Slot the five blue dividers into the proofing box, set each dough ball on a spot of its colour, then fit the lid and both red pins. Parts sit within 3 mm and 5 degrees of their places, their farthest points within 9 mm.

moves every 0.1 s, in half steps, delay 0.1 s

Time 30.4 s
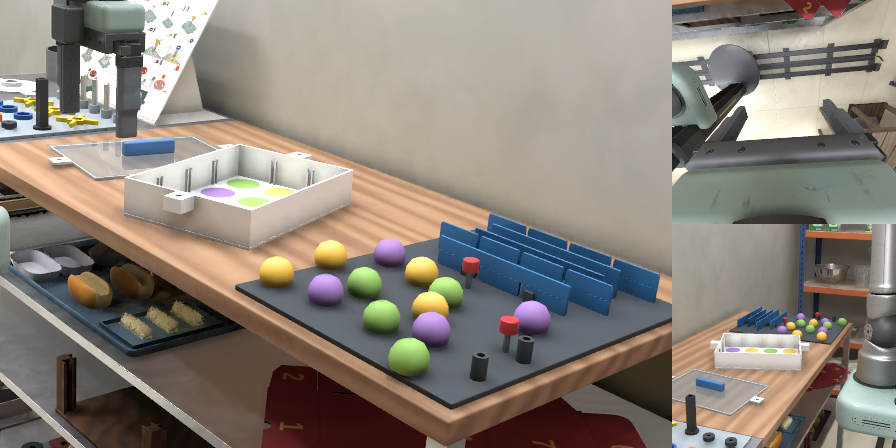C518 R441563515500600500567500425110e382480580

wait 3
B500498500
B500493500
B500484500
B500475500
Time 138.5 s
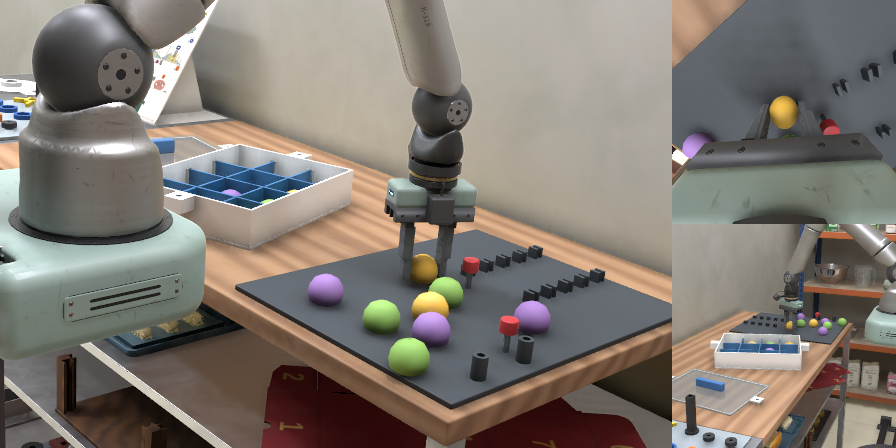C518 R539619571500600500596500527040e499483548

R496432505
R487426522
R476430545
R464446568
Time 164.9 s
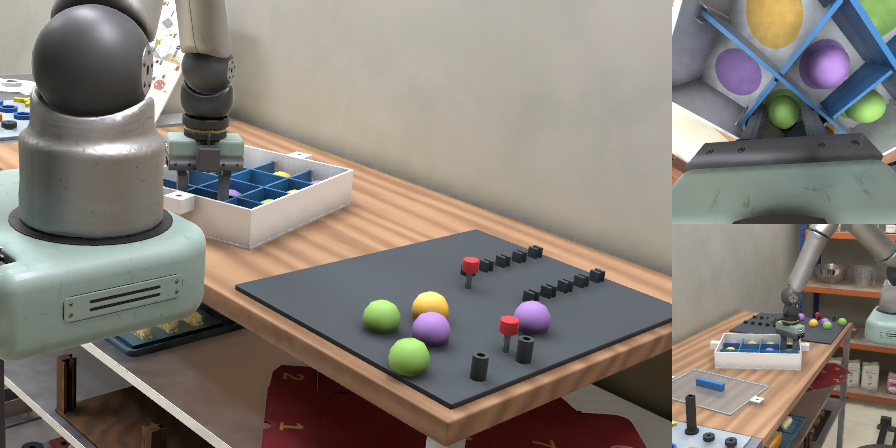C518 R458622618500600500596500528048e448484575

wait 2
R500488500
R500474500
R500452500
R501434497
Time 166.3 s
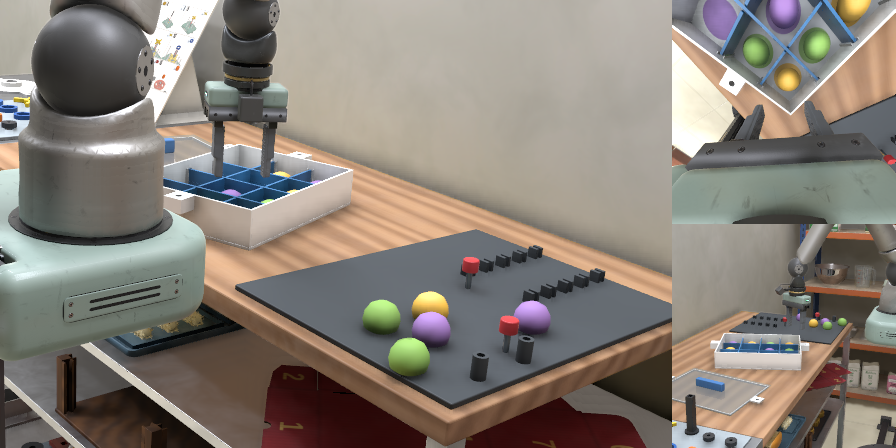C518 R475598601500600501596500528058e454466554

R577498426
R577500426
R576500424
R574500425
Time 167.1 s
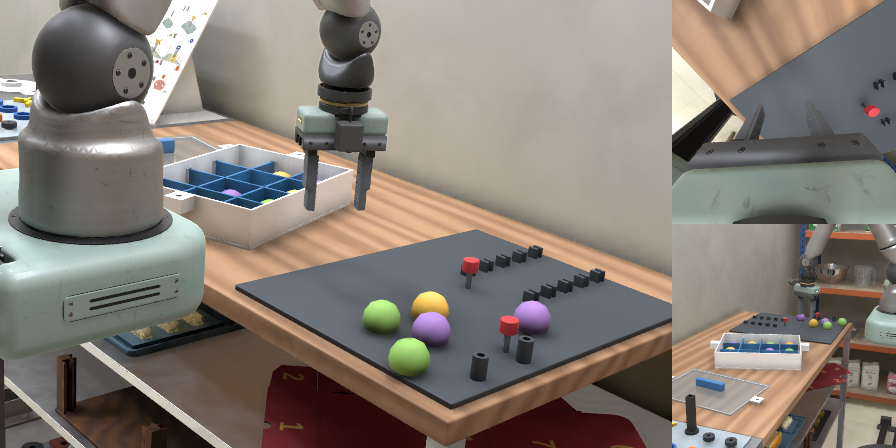C518 R509598568500600501596500528058e472462539

R575502427
R575506427
R574512425
R574520428
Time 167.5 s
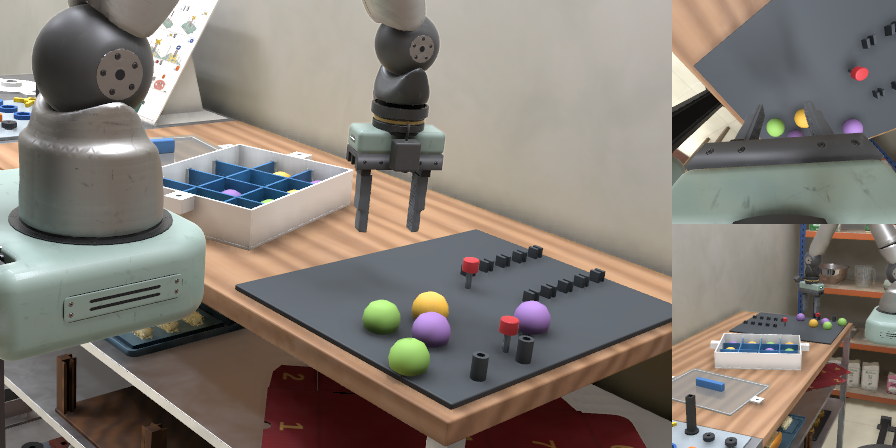C518 R526599552500600501596500528058e482463531

R562532440
R548538455
R525536476
R509530492
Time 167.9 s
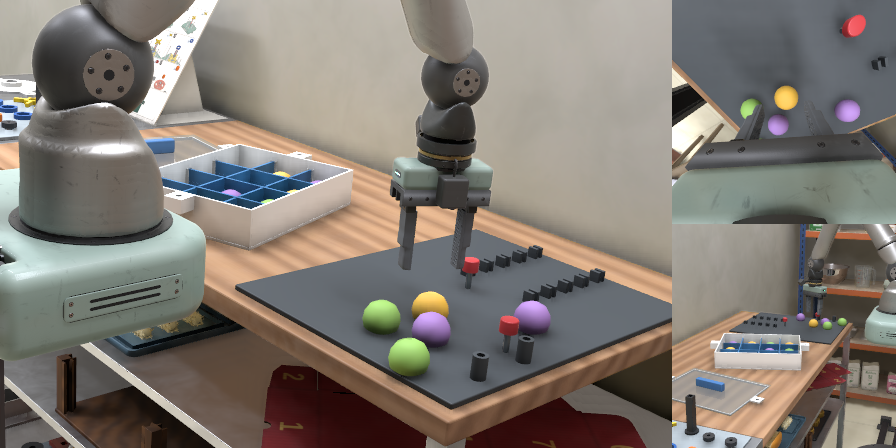C518 R538606540500600500596500528058e494468527

R502522499
R500516500
R500508500
R500504500
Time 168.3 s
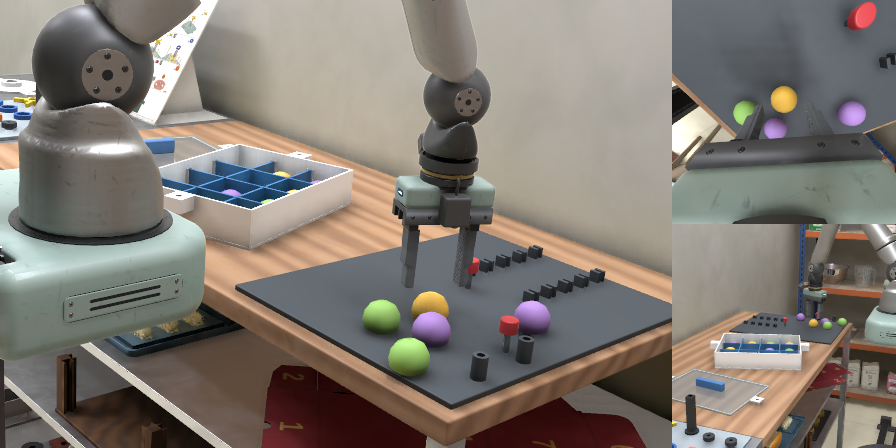C518 R539610540500600500596500528058e498471527

hold
hold
hold
R500510500
R500524500
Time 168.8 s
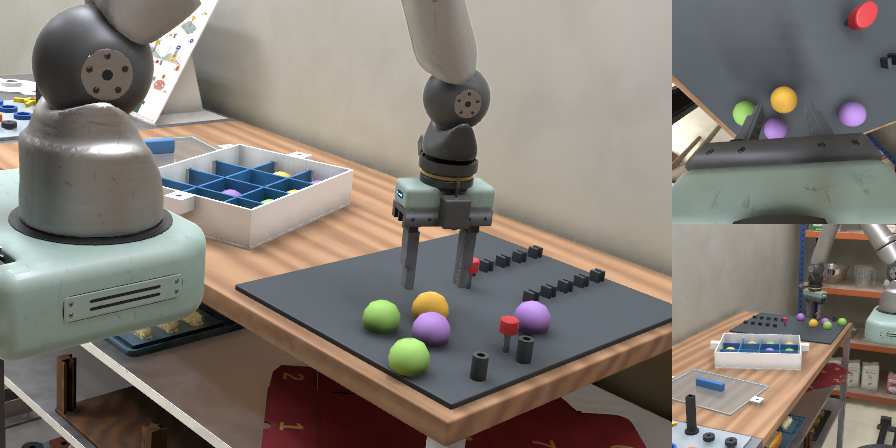C518 R539611540500600500596500528058e499471527

R500538500
R501544502
R500534500
R500520500
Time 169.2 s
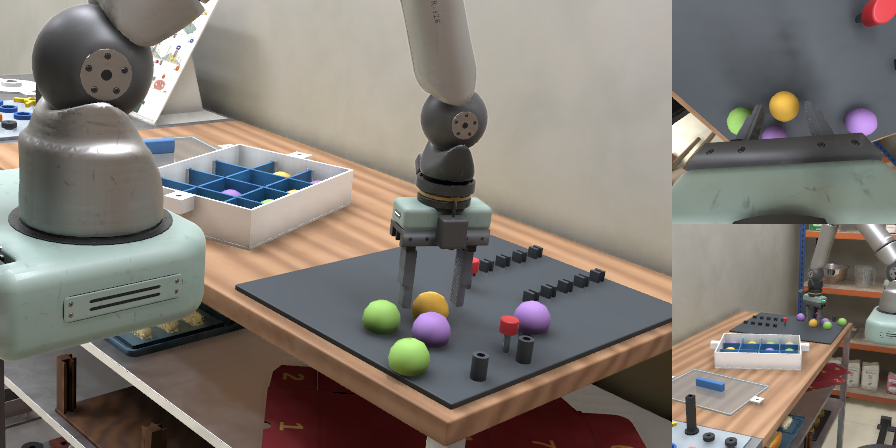C518 R539618540500600500596500528058e504476529

R500508500
hold
hold
R500500500500500500497
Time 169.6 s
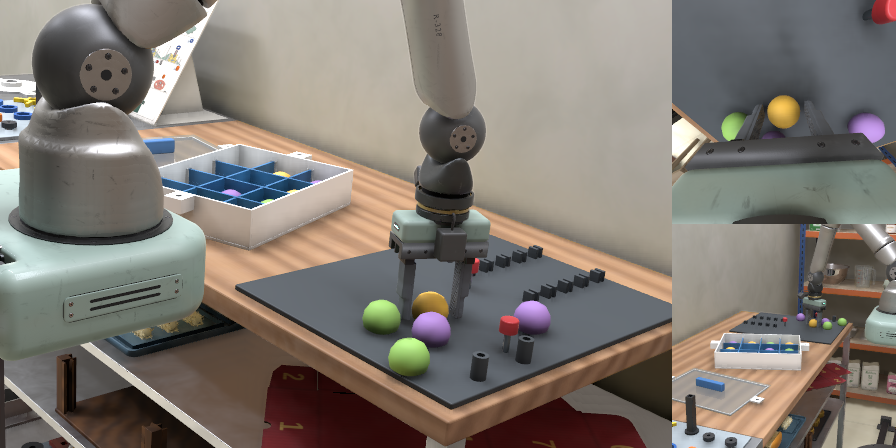C518 R539621540500600500596500528058e506478529

hold
R500500500500500500497
hold
R500500500500500500497
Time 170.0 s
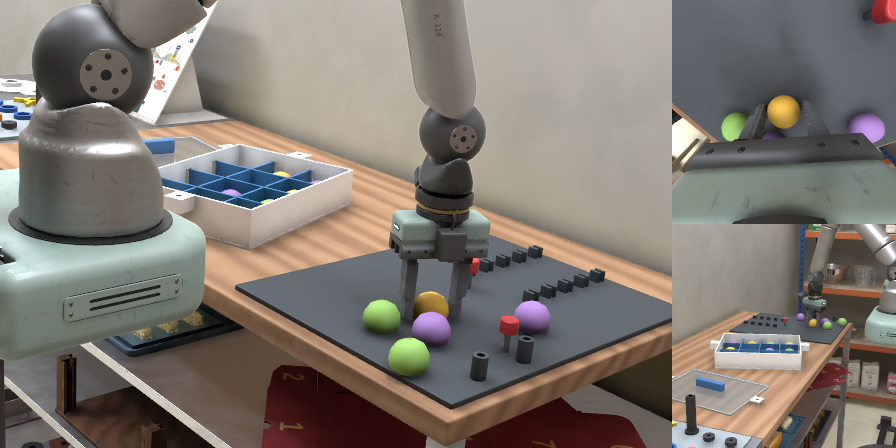C518 R539621540500600500596500528052e506478529

hold
R500500500500500500497
hold
R500500500500500500497
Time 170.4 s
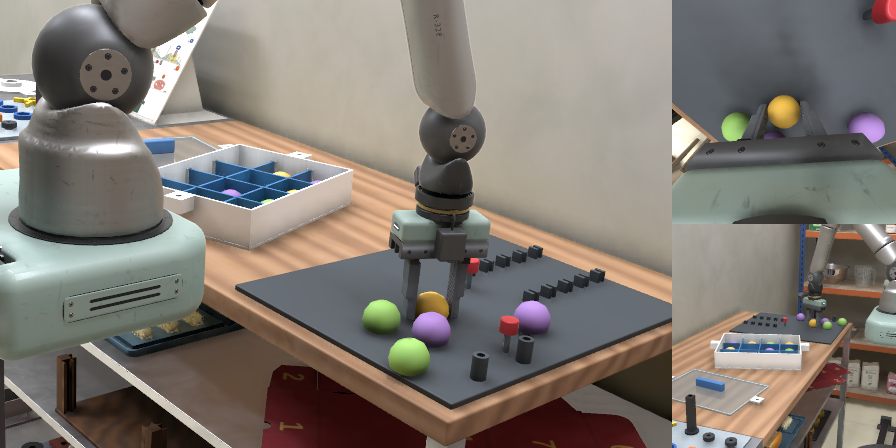C518 R539621540500600500596500528046e506478529

hold
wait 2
R500500500500500500497
R500500500500500500496
R500500500500500500508
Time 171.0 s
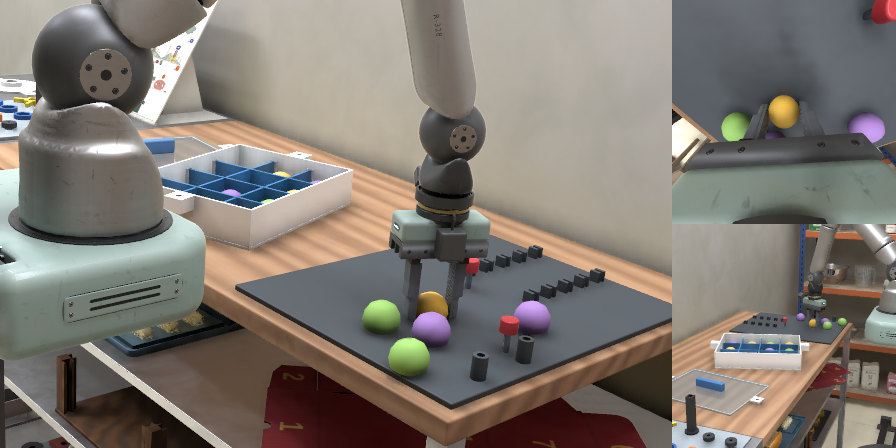C518 R539621540500600500596500528042e506478529

R500500500500500500508
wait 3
R500500500500500500508
hold
hold
R500488500
R500474500
R500450500
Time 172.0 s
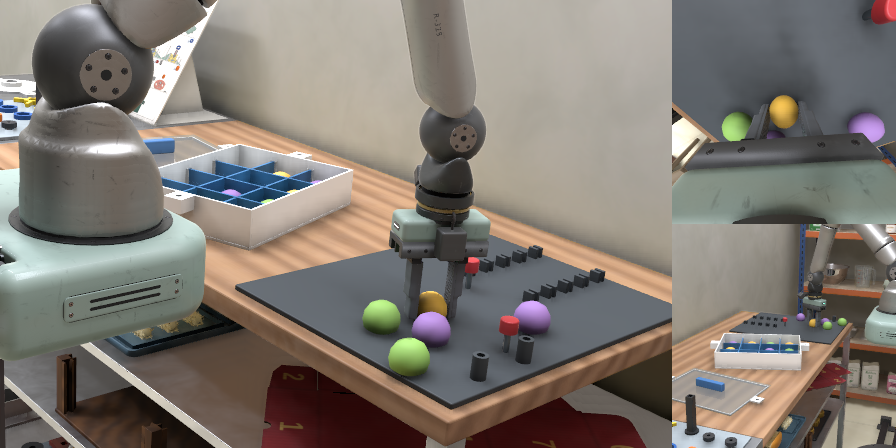C518 R539620540500600500596500528040e505478529

R496430505500500500508
R481424523e433452505
R465430542e428456515
R448446561e431466520
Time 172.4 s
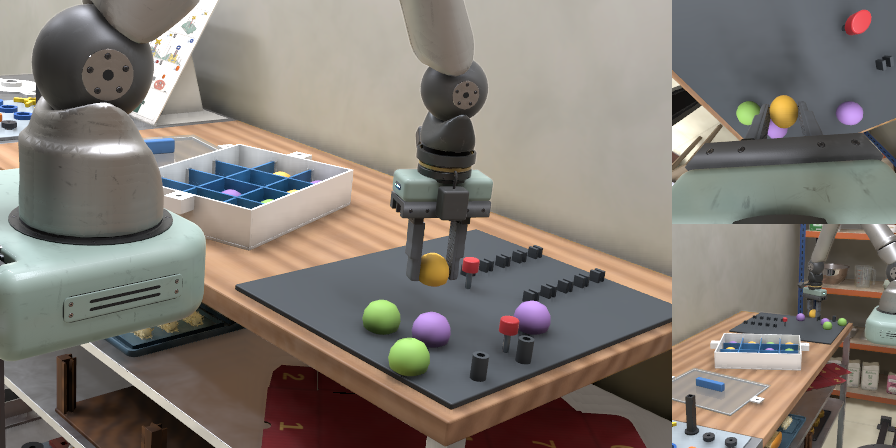C518 R537606542500600501596500528039e495469528

R438464572e438476525
R432480580e447486529
R431488583
R431494583
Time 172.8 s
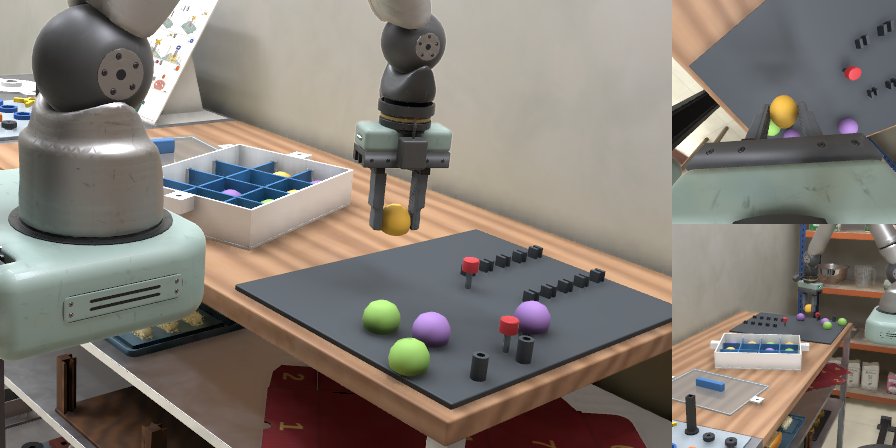C518 R524597557500600500596500528039e481463533

R429498584
R429500584
R428500583500500500500
R431500583
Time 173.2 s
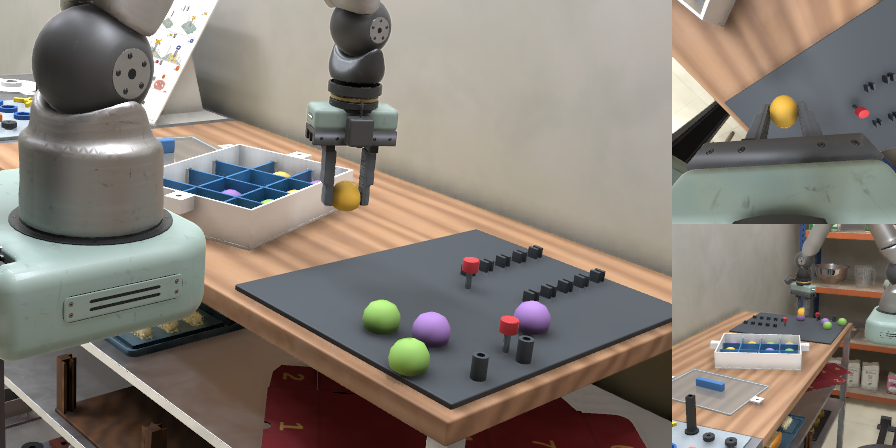C518 R508597575500600500596500527039e472463541

R431500583
R429500584
R429500584
R430500581
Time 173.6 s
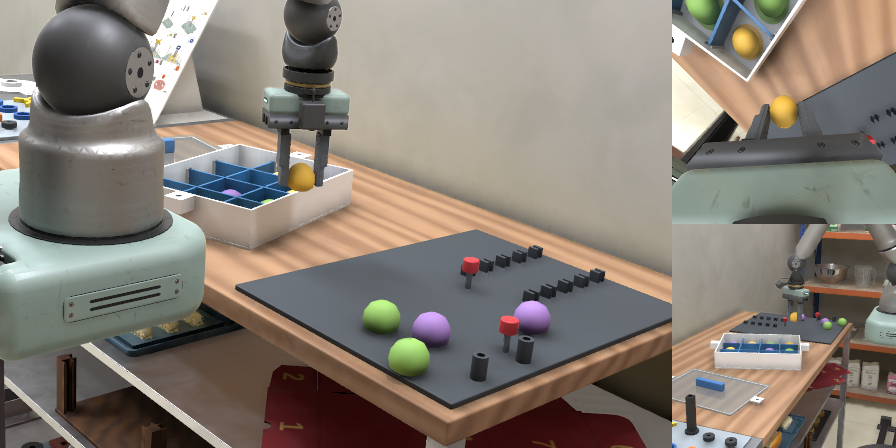C518 R493597594500600500596500527039e463465549

R430500581e459518541
R431500583e457522542
R431500583
R430502581
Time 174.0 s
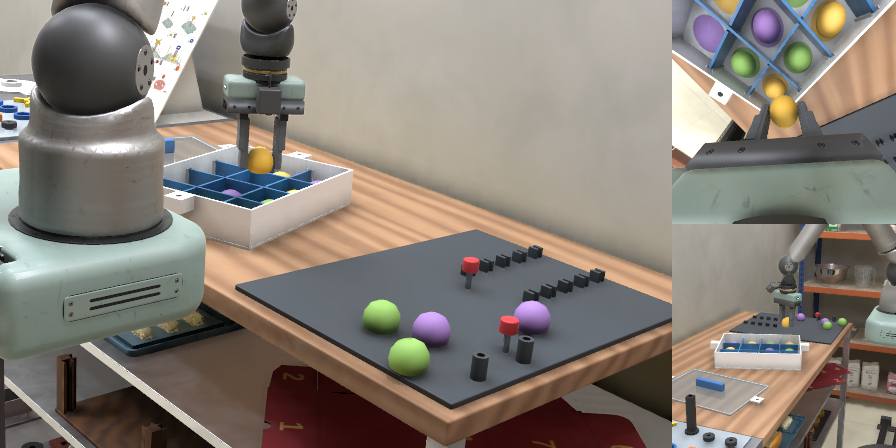C518 R477597612500600500596500527039e455469558

R429502584
R429506584
R432512580
R440520571
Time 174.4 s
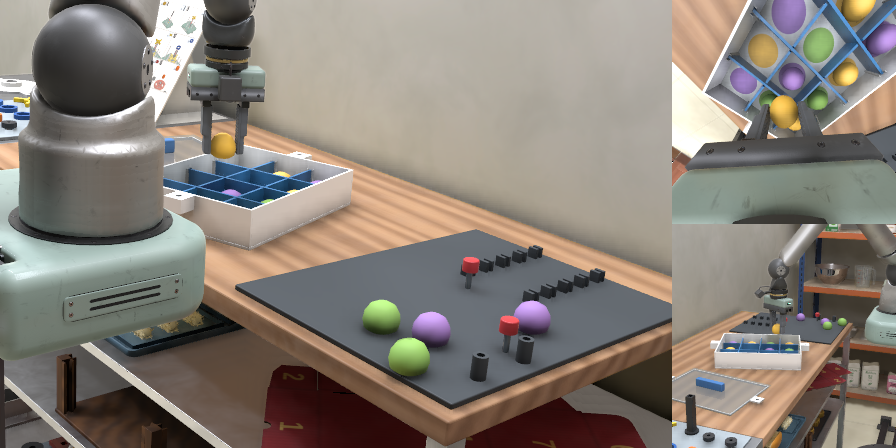C518 R462597630500600500596500527039e447476567

R450526560
R469528537
R489528516
R498522504
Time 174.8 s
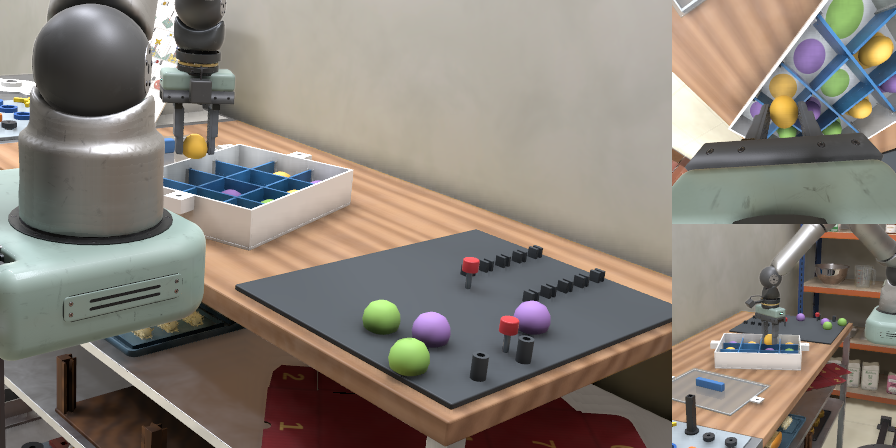C518 R451603643500600500596500527039e442485575

R500516500
R500510500
hold
hold
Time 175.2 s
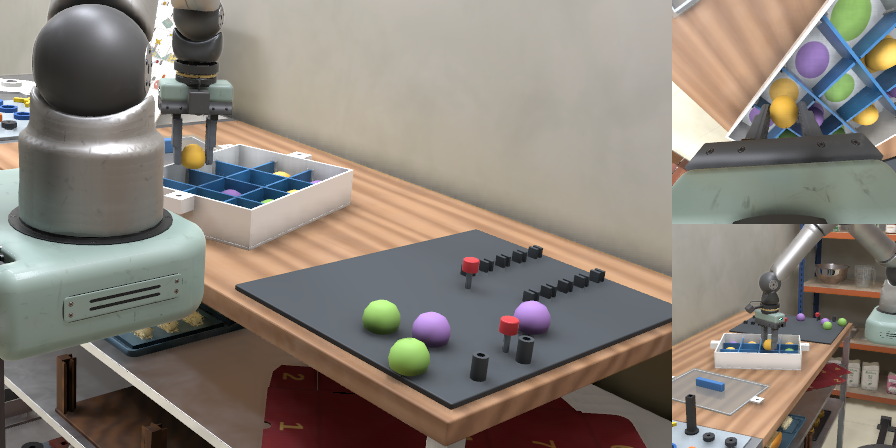C518 R451607643500600500596500527039e442487577

hold
R500510500
R500522500
R500540500
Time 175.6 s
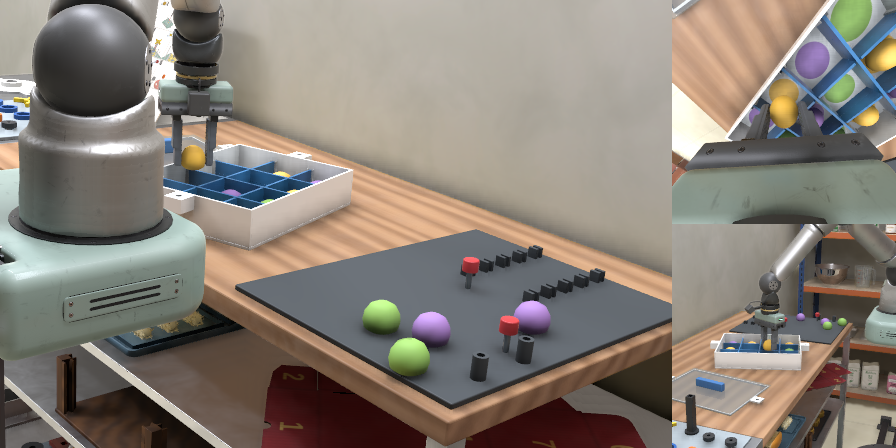C518 R451608643500600500596500527039e442487577

R500550500
R500550500e496530521
R500540500e496526516
R500528500e499518510
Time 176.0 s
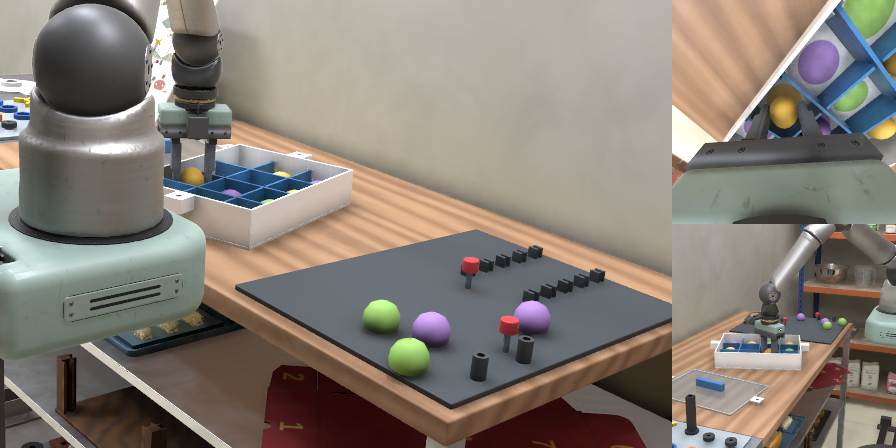C518 R451617643500600500596500527039e442493581

R500516500500500500510e501510506
R500506500500500500509e499504503
hold
hold
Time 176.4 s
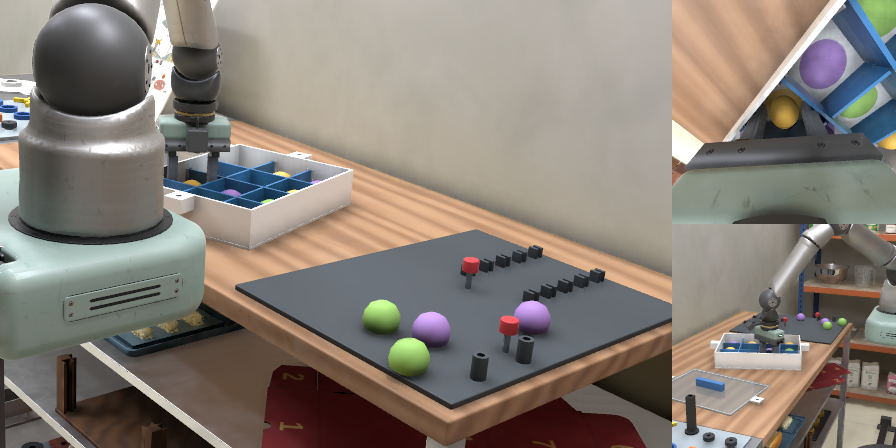C518 R451622643500600500596500527049e442496583

hold
hold
R500488500
R500472500
R500446500
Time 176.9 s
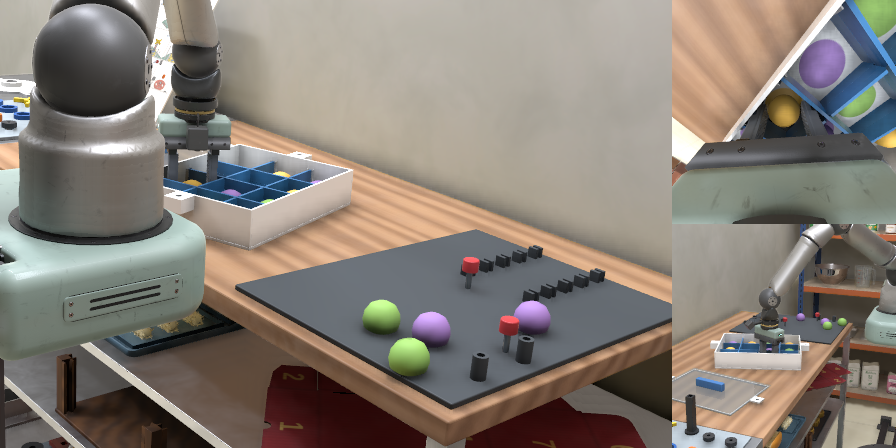C518 R451620643500600500596500527048e441495583

R501430497
R507428489
R516438476
R533452450
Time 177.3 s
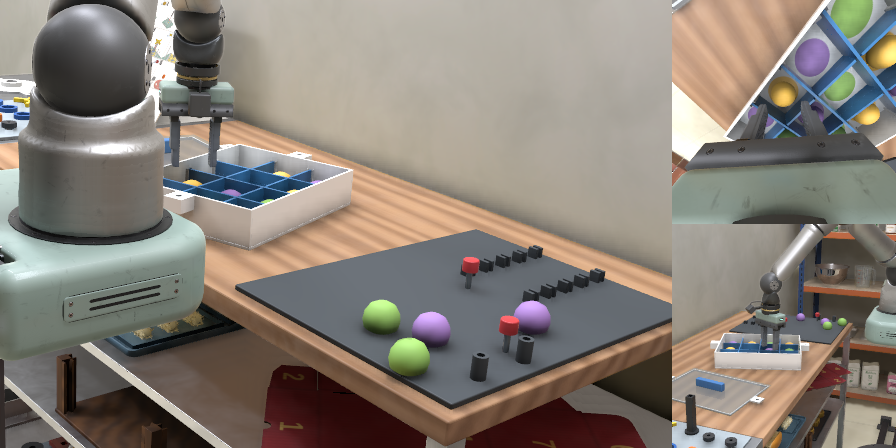C518 R452605642500600500596500527048e442487577

R548464425500500500510
R558476410
R558488407
R560494406
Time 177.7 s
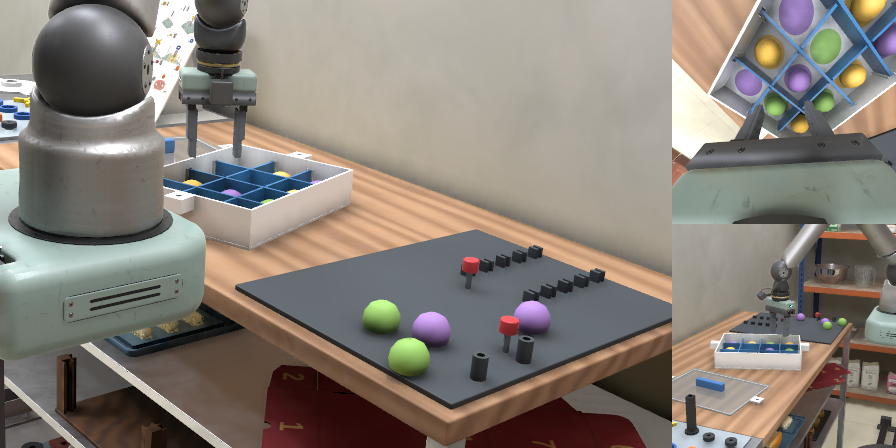C518 R462598625500600501596500527058e447475566

R560496406e527468456
R560500406e526472459
R560500406
R560500406
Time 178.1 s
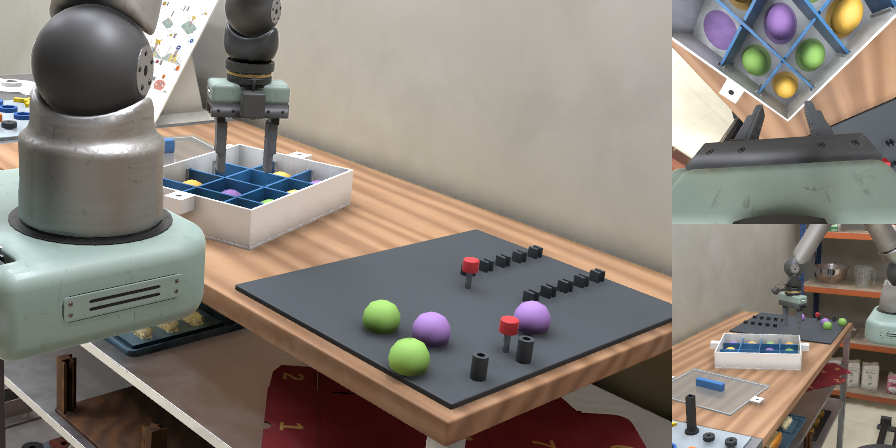C518 R475598604500600501596500527058e454467556

R560500406
R560500406
R560500406
R560500406
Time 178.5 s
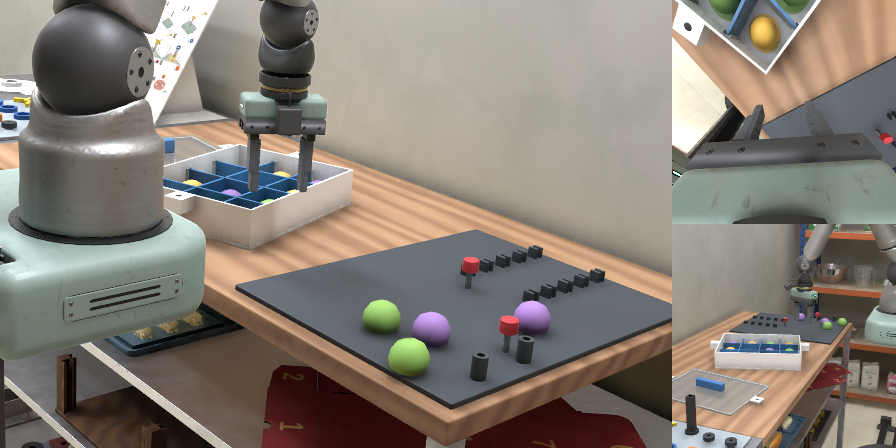C518 R489598584500600501596500528058e462462546

R560500406
R560500406
R558500407
R560502406
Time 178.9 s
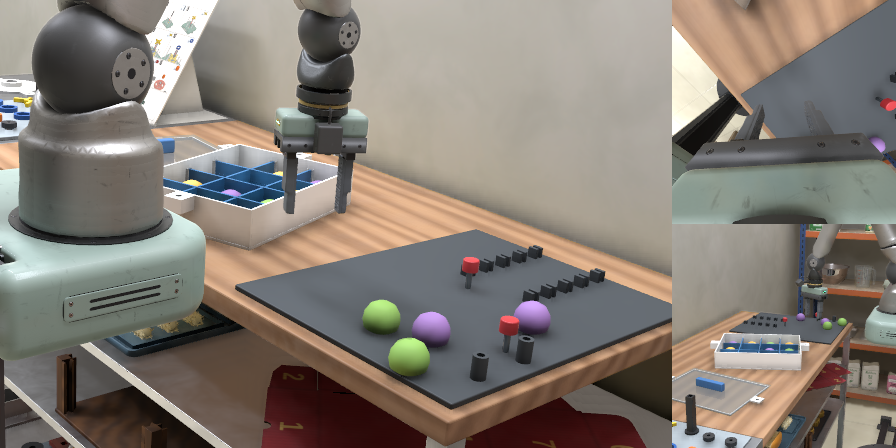C518 R502598563500600501596500528058e470459535

R560504406e532500464
R560510406
R558516410
R553528417
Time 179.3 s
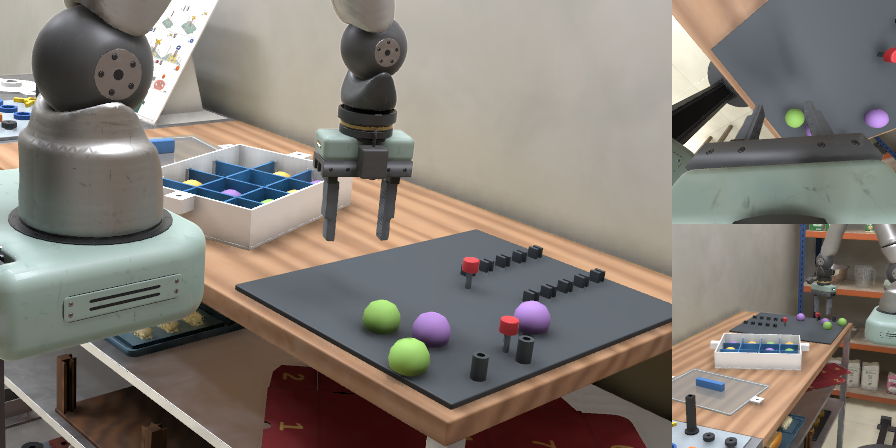C518 R515600542500600501596500527058e478459526

R542536433
R526538461
R511534484
R502526496
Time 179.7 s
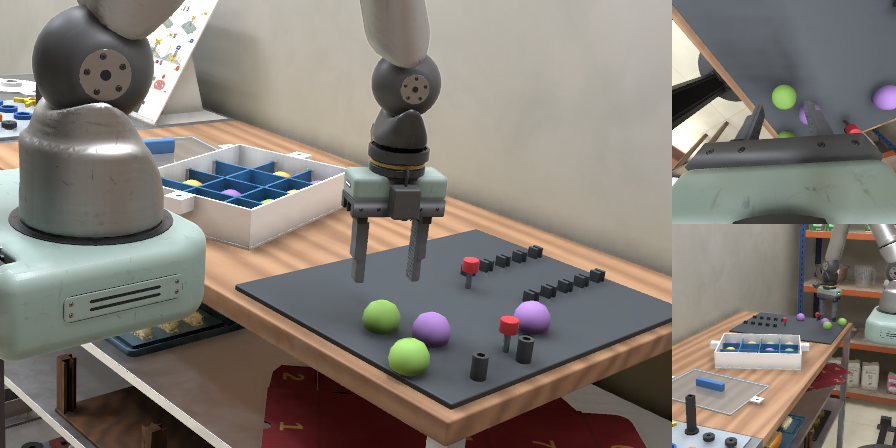C518 R523607530500600501596500528058e490464521

R500518500
R500510500
R500504500
R500502500
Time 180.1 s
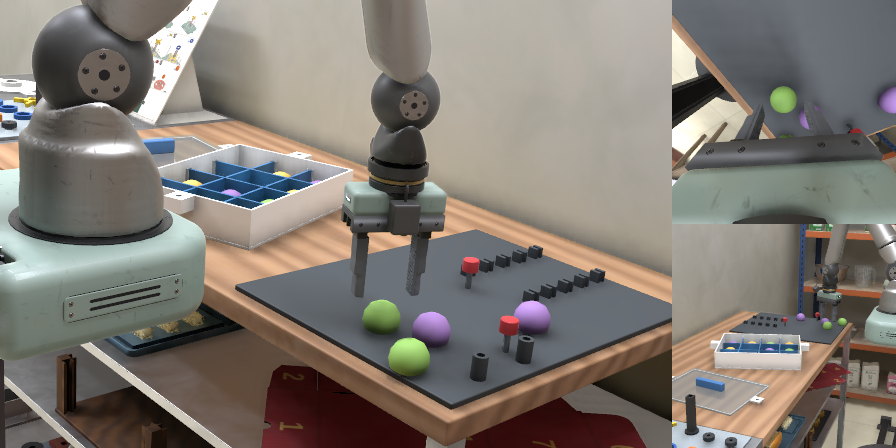C518 R523611530500600500596500528058e494466522

hold
hold
hold
R500510500
R500522500
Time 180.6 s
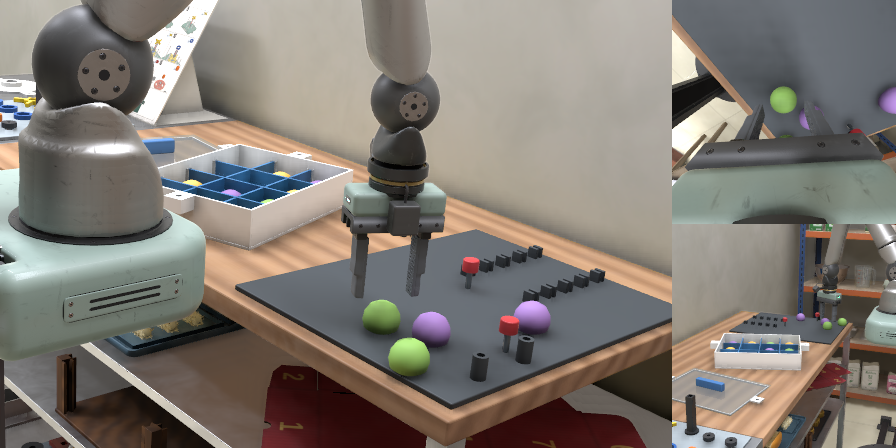C518 R523611530500600500596500527058e494467522

R500536500
R498544501
R498536501
R500522500
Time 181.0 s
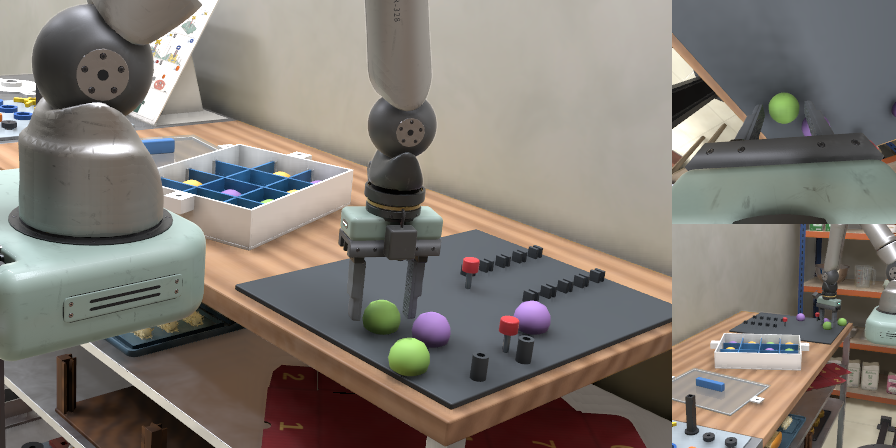C518 R523619530500600500596500527058e501472524

hold
hold
R500500500500500500497
hold
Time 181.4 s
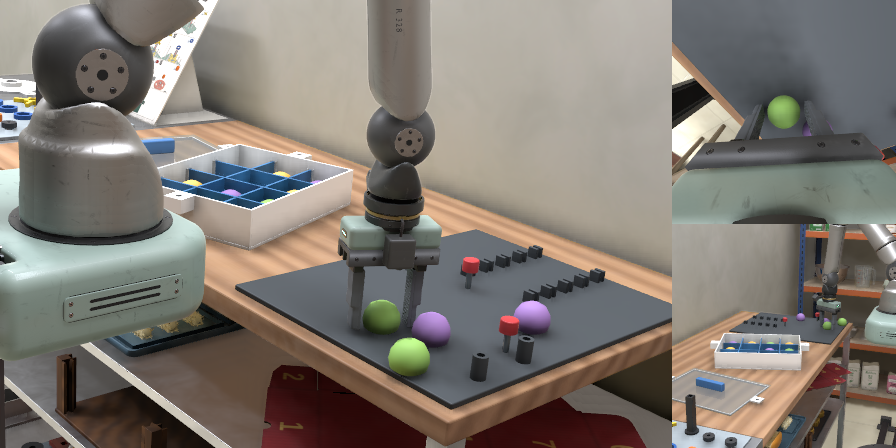C518 R523621530500600500596500527058e503474524

R500500500500500500497
hold
R500500500500500500497
hold
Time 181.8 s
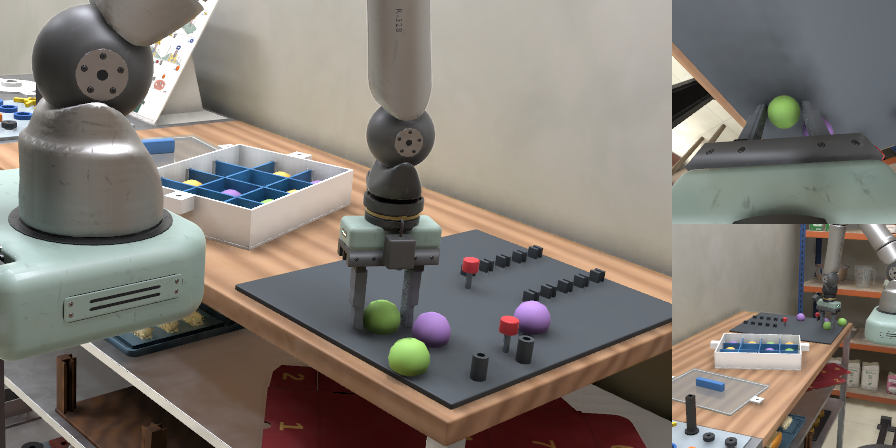C518 R523621530500600500596500527049e503474524

R500500500500500500497
hold
R500500500500500500497
hold
hold
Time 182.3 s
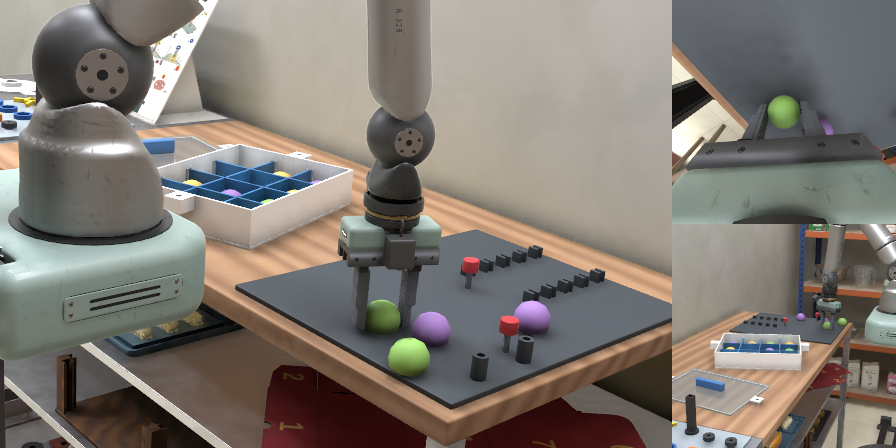C518 R523621530500600500596500527045e503474524

hold
R500488500500500500497
R500470500500500500496
R499446503500500500508
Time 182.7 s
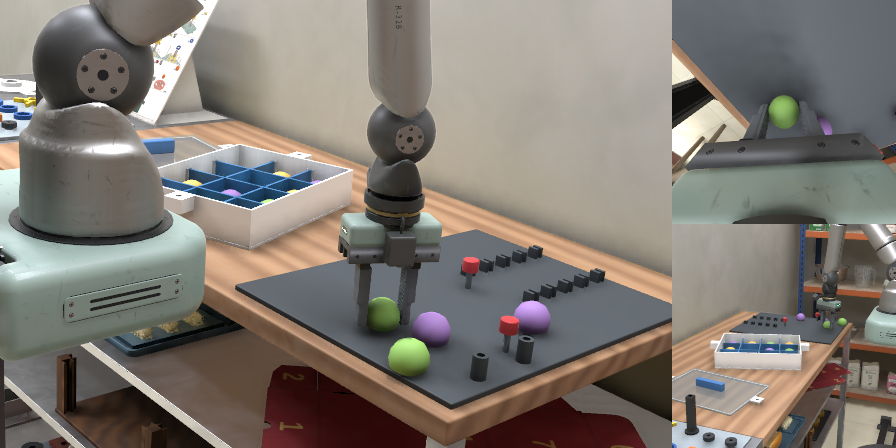C518 R523619530500600500596500527042e502473524

R497428507498500501508
R487424529
R478430557500500500500
R469448581
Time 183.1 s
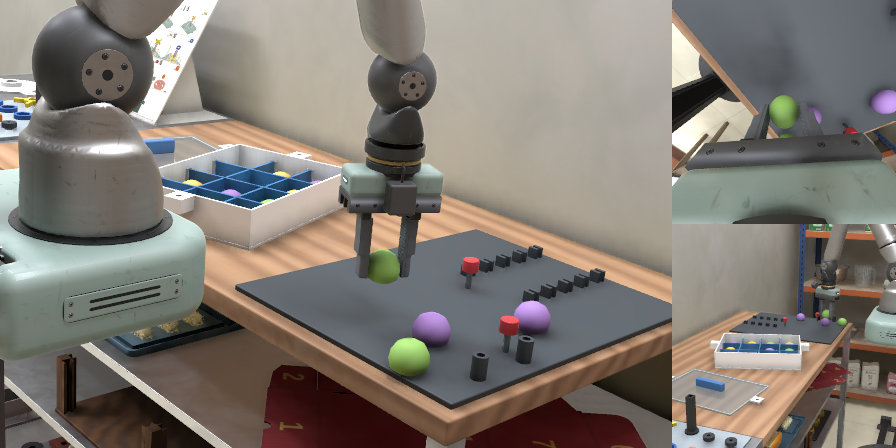C518 R521604534500600500596500527041e489463523

R463466594500500500508
R461482602e458498546
R462490604e467504550
R459496604e473508549
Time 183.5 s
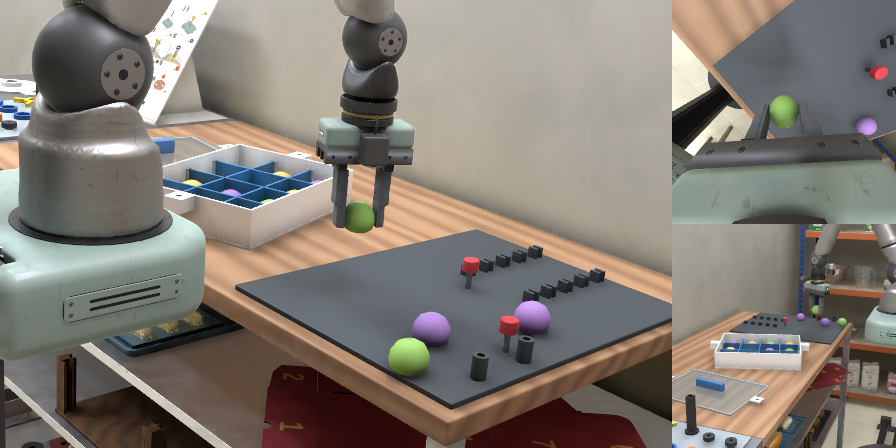C518 R513597555500600500596500527040e476460530

R459498604e476512549
R460500605e478516548
R460500605e478518548
R459500604e478520548
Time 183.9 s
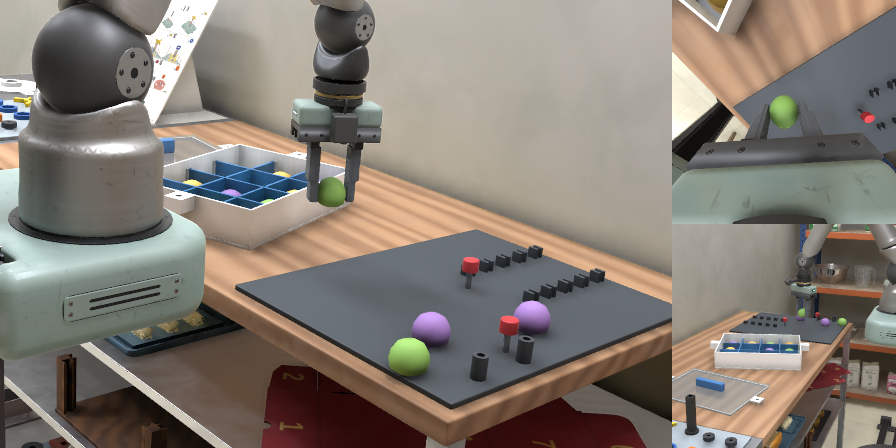C518 R504597578500600499596500527040e470462541

R459500604e479522550
R460500605e477524551
R460500605e477528551
R459500604e479532550
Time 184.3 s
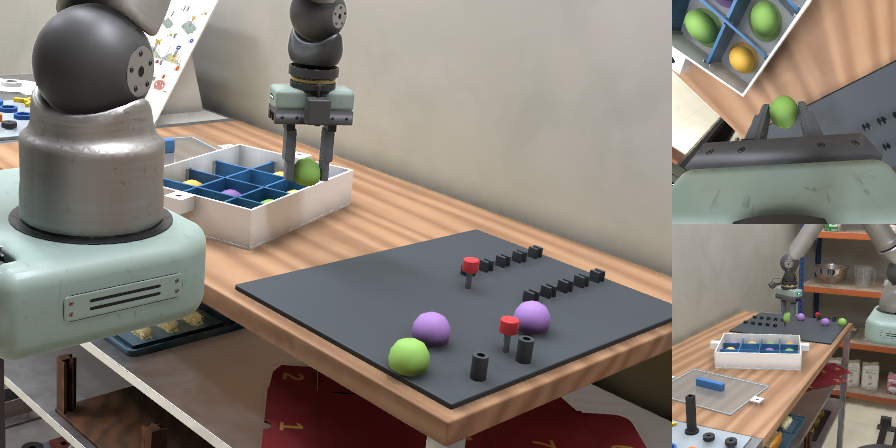C518 R495597601500600499596500527040e465467552

R459500604e479534550
R460502605e479538550
R460502605e480542552
R459506604e480546552
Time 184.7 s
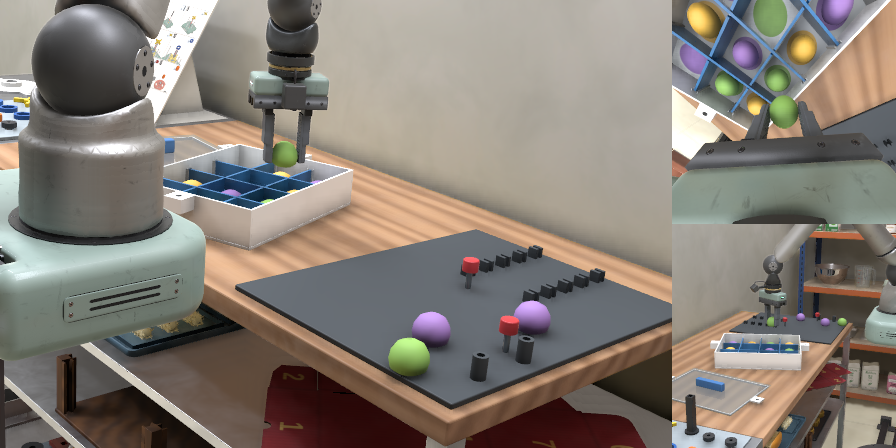C518 R486597624500600499596500527040e460475564

R460510601e481552553
R465518593
R471524580
R481530551
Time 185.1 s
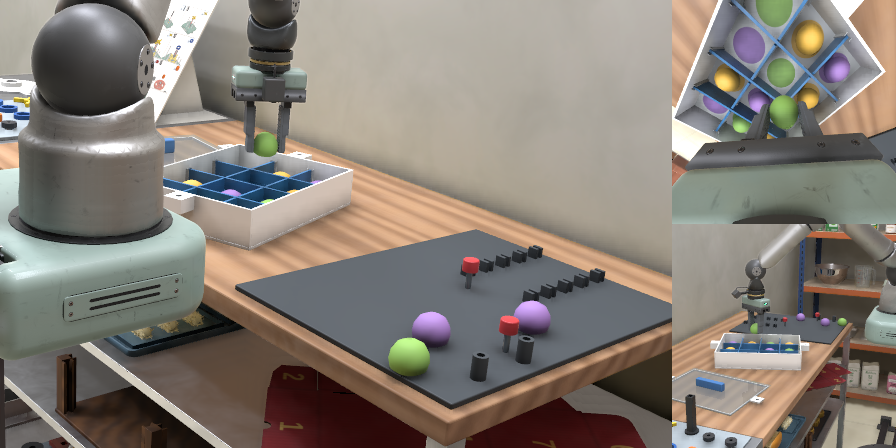C518 R478600646500600499596500527040e455486575

R490530522
R497524507
R501518502
R503510501
